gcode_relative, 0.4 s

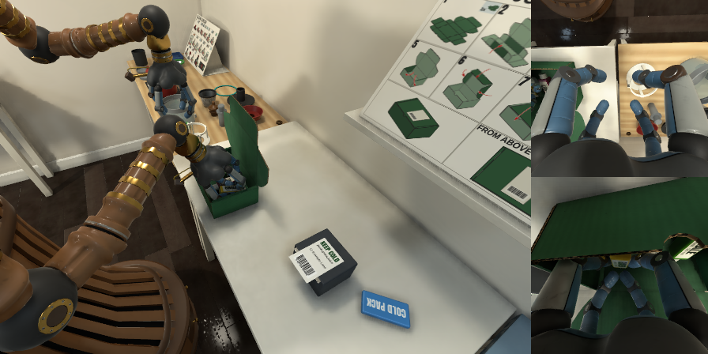R 566 -4 49, 53 -11 -84, 71 60 37, 23, tips 0 -29 177, 27 5 177, 0 14 171, -15 0 171. L 475 323 176, 0 0 -100, -71 70 0, 70, tips 0 45 179, 45 0 179, 0 -45 179, -44 0 179. Base. Camera 367 -547 651, 36 62 -70, 88 -47 3

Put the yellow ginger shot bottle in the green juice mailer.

T1 G91 G1 X0.0 Y0.0 Z0.0 A0.0 B0.0 C0.0 S26.2
T1 M100 (thumb) 1.0 -13.9 5.5
T1 M100 (index) 12.3 15.7 5.1
T1 M100 (middle) 0.0 2.0 0.0
T1 M100 (ring) -2.4 0.0 0.1
